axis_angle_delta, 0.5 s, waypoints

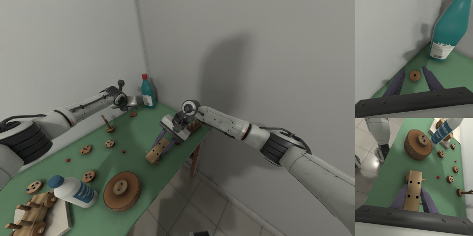R 470 50 765, -14 57 -81, 58 71 40, 43. L 779 230 785, 64 5 -77, 9 -100 0, 60. Base. Head -6 43. Camera 152 -8 1257, 73 -7 -68, -10 -100 0

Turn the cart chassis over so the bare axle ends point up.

right position: -1.0 -1.2 0.1; rotation: 0.78 -0.62 0.02 19.4; gripper: 3.3
left position: 0.0 0.0 0.0
base: 0.0 0.0 0.0
